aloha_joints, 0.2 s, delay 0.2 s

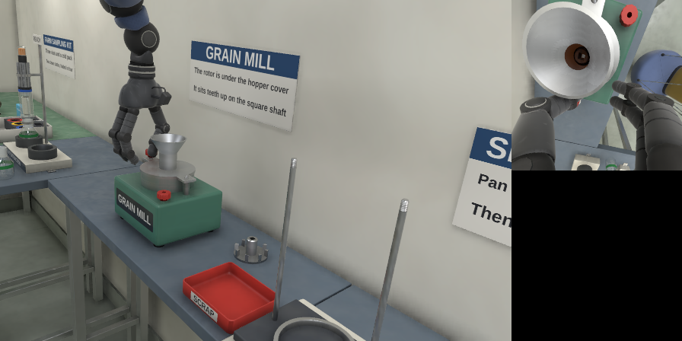R joints 126 13 -120 104 -61 28 -14, 717 43 182, 1 1 -100, -97 -24 -1, 44, tips 0 -31 175, 15 36 178, -15 35 178. Torso joints 554. Base. Camera 280 -866 482, 63 71 -31, 76 -64 9
[2.204, 0.223, -2.093, 1.823, -1.061, 0.493, -0.244, 0.29, 0.000, -0.031, 0.175, 0.015, 0.036, 0.178, -0.015, 0.035, 0.178, 0.554, 0.000, 0.000, 0.000]

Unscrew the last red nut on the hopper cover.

[2.187, 0.178, -2.094, 1.746, -1.073, 0.515, -0.269, 0.33, 0.000, -0.038, 0.177, 0.015, 0.035, 0.178, -0.015, 0.035, 0.178, 0.554, 0.000, 0.000, -0.001]
